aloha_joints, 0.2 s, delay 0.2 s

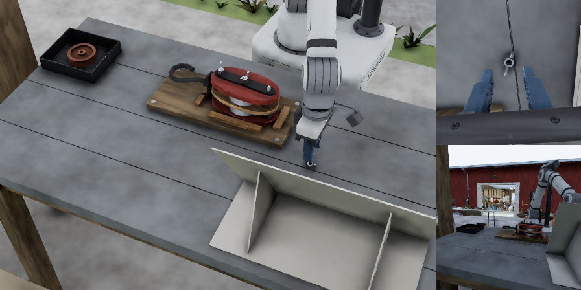R joints -29 25 103 -1 52 -65, 514 253 879, 0 -1 -100, 100 8 0, 35. Torso joints 387. Base. Camera 1413 615 1932, -56 -39 -73, -53 84 -4
[-0.511, 0.443, 1.794, -0.009, 0.909, -1.137, 0.32, 0.387, 0.000, 0.000, 0.000]

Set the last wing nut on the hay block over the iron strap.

[-0.509, 0.453, 1.807, -0.007, 0.878, -1.176, 0.32, 0.387, 0.000, 0.000, 0.000]
